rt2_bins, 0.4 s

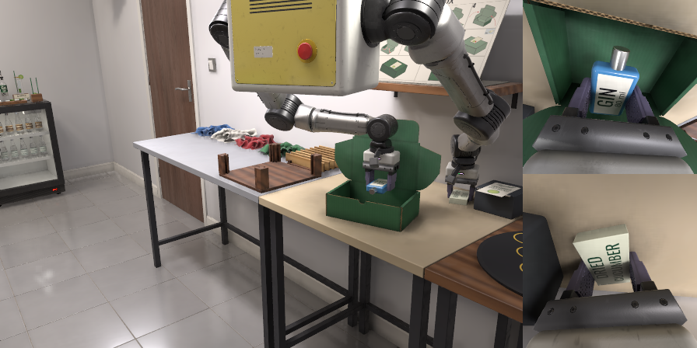R 613 -230 19, 13 1 -99, -10 99 0, 54. L 340 -60 104, 0 0 -100, 0 100 0, 55. Base. Camera -901 -558 540, 76 58 -29, 60 -80 -4

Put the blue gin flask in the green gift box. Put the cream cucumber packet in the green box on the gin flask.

0 128 128 128 128 128 128 115 128 111 81 128 128 128 123 128 128 128
